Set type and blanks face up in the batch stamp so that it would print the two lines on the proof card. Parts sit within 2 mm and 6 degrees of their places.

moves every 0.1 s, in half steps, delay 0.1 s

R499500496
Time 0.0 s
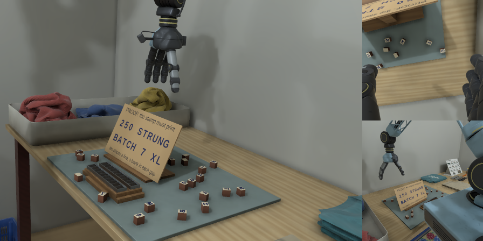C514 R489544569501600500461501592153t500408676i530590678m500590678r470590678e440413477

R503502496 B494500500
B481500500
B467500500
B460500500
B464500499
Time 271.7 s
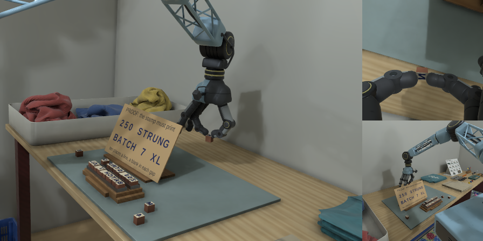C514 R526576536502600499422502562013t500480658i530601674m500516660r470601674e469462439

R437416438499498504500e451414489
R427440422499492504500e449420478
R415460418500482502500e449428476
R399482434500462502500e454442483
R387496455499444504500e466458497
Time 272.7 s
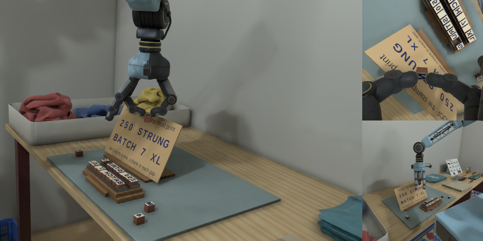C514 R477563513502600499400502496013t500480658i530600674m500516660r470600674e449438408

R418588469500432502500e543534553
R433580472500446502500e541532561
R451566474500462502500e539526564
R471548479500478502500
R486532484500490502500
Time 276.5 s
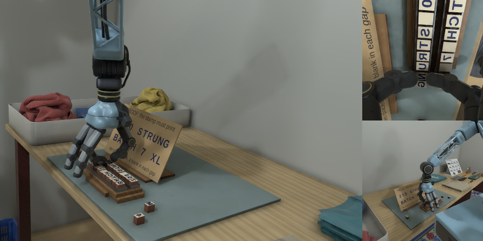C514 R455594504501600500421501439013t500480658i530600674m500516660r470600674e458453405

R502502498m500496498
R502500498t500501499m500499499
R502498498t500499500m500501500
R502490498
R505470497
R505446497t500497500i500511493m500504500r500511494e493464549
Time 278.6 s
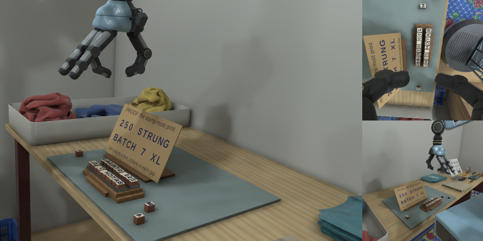C514 R463531484502600500421501439040t500467658i530625657m500530660r470625657e421432372

hold
hold
hold
hold
hold
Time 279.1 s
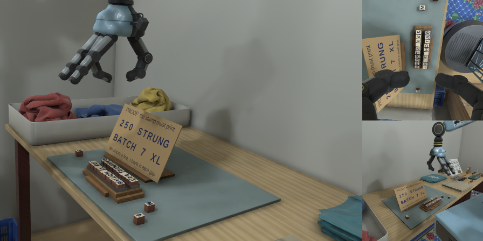C514 R464533483502600500421501439040t500467658i530625657m500530660r470625657e421433372

hold
hold
hold
hold
hold
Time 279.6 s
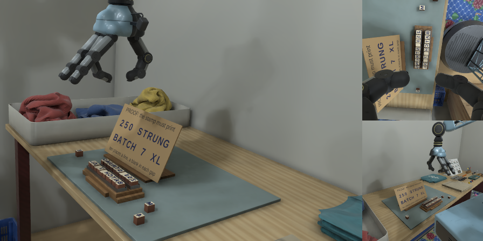C514 R464533483502600500421501439040t500467658i530625657m500530660r470625657e421433372

done
